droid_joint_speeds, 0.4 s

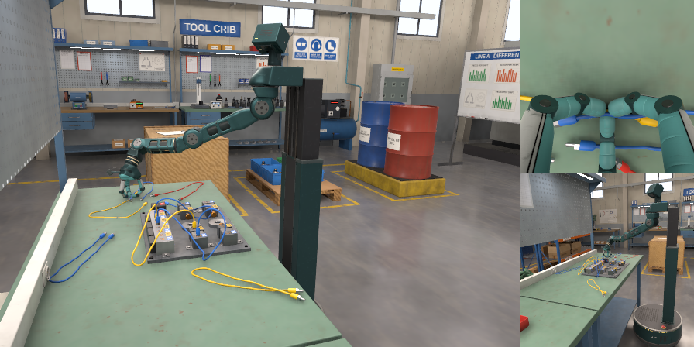R joints 25 59 28 39 -73 104, 652 -189 851, 1 0 -100, -72 -69 -1, 5, tips 0 -11 137, 9 5 137, -9 5 137. Torso joints 646. Base. Camera 682 1664 1414, -33 -91 -24, -94 33 2

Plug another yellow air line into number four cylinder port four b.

[0.00, -0.04, 0.28, -0.04, -0.19, 0.15, 1.00, 0.000, 0.000, 0.000, 0.000, 0.000, 0.000, 0.000, 0.000, 0.000, 0.000, 0.000, 0.000, 0.000]
